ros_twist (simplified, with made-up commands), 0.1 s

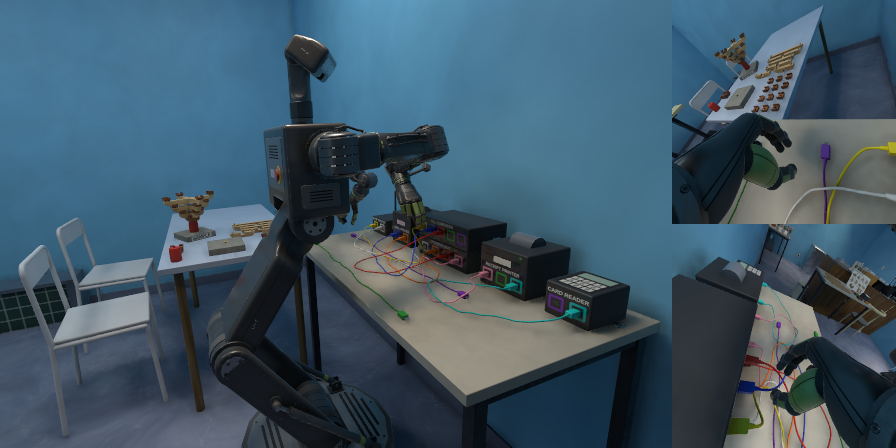R 415 14 148, 13 -11 -98, -32 -95 6, 29, tips 15 25 124, 24 69 125, 6 69 125, -10 41 64, -21 39 58. L 316 394 87, 6 13 -99, 61 -79 -7, 25, tips 15 -27 124, 24 -67 125, 6 -67 125, -10 -40 66, -21 -39 60. Base. Camera -275 -994 444, 35 91 -24, 93 -37 -5

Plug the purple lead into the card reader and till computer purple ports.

right_twist: {linear: {x: -0.057, y: -0.108, z: 0.004}, angular: {x: 0.04, y: -0.03, z: -0.67}}
right_gripper: {position: 0.022}
right_thumb: {thumb_x: 0.000, thumb_y: 0.000, thumb_z: 0.000}
right_index: {index_x: -0.005, index_y: -0.018, index_z: 0.000}
right_middle: {middle_x: -0.001, middle_y: -0.020, middle_z: -0.003}
right_ring: {ring_x: 0.000, ring_y: 0.000, ring_z: 0.000}
right_little: {little_x: 0.000, little_y: 0.000, little_z: 0.000}
left_twist: {linear: {x: 0.021, y: 0.002, z: -0.007}, angular: {x: -0.01, y: -0.04, z: 0.50}}
left_gripper: {position: 0.025}
left_thumb: {thumb_x: 0.000, thumb_y: 0.000, thumb_z: 0.000}
left_index: {index_x: 0.000, index_y: 0.000, index_z: 0.000}
left_middle: {middle_x: 0.000, middle_y: 0.000, middle_z: 0.000}
left_ring: {ring_x: 0.000, ring_y: 0.000, ring_z: 0.000}
left_little: {little_x: 0.000, little_y: 0.000, little_z: 0.000}
cmd_vel: {linear: {x: 0.000, y: 0.000}, angular: {z: 0.00}}
